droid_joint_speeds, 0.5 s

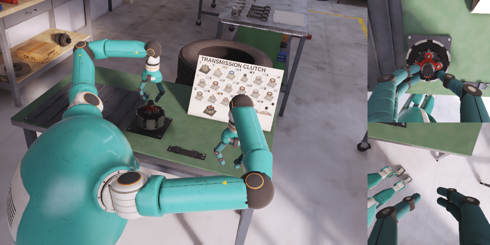R joints 115 65 -65 105 107 -101 100, 468 -152 171, 1 1 -100, 85 -53 0, 32, tips 0 -25 145, 12 24 146, -12 24 147. L joints 85 103 -44 117 -70 98 -5, 400 372 150, 0 1 -100, 71 -70 0, 33, tips 0 26 145, 12 -25 146, -12 -25 147. Torso joints 414. Base. Camera -150 -833 945, 43 70 -57, 88 -47 8

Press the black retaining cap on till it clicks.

[0.00, 0.00, 0.00, 0.00, 0.00, 0.00, 0.00, 0.75, 0.000, 0.000, 0.000, 0.000, 0.000, 0.000, 0.000, 0.000, 0.000, 0.17, 0.12, 0.23, 0.38, 0.28, 0.01, 0.39, 0.73, 0.000, 0.000, 0.000, 0.000, 0.000, 0.000, 0.000, 0.000, 0.000, 0.000, 0.000, 0.000, 0.000]
